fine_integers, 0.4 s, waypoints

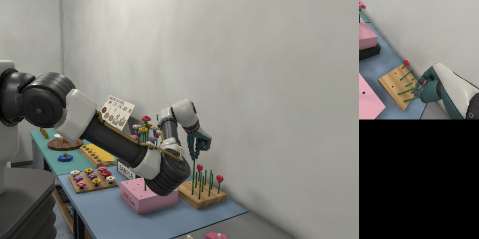R 478 -552 193, 0 0 -100, 78 -63 0, 0, tips 15 37 124, 16 55 125, 6 44 69, -10 41 61, -21 40 55. Base. Camera -632 -452 587, 98 -3 -22, -2 -100 5
47850,-55248,19343,28303,13578,-80,0,1495,3683,12404,1628,5472,12481,640,4377,6868,-959,4133,6118,-2147,4045,5525,0,0,0

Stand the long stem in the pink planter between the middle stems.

47901,-53214,23696,27548,15164,19,7,1513,3941,12340,1599,5244,12431,634,4369,6900,-967,4097,6125,-2120,3990,5562,-2,-4,-1
